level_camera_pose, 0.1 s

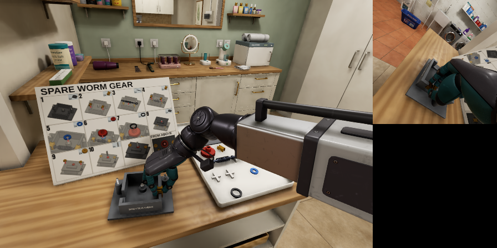R -59 408 348, -6 100 -1, -99 -6 -14, 11, tips 15 33 122, 24 59 122, 6 59 122, -8 29 64, -17 31 57. Base. Camera 1297, 2 50 87, 100 -4 0
R485602337494600499401494486011t500500500i500500500m500500500r500500500l500500500 B500500500

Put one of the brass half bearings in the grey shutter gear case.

R485605337495600499401495486000t500503499i500499500m500499500r500500499l501500501
